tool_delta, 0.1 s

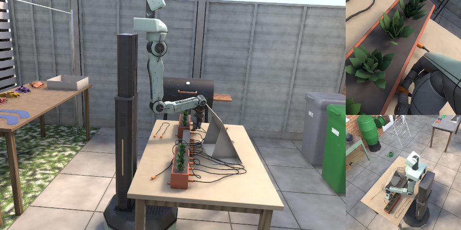R 203 778 2104, -13 90 -41, 11 42 90, 2, tips 22 40 128, 24 68 131, 8 54 75, -13 52 68. Base. Camera 803, 1 30 96, 100 -5 0

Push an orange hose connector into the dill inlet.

R501500500499501501499t502508497i502491495m500500500r500500500 B500500500
